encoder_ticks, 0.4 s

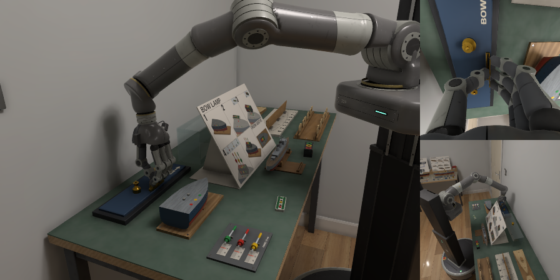R joints 4 76 -47 67 35 78 150, 653 -288 864, -5 12 -99, -66 74 12, 0, tips 0 -12 176, 30 7 178, 0 9 178, -30 10 178. Torso joints 868. Base. Camera 820 664 1334, -33 -88 -35, -93 36 -2
2092,2911,1518,2806,2447,2937,3760,0,0,-12,176,30,7,178,0,9,178,-30,10,178,868,0,0,2048

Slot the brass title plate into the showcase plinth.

2098,2918,1518,2791,2444,2941,3763,0,0,-3,172,30,2,176,0,7,176,-30,5,176,868,0,0,2048
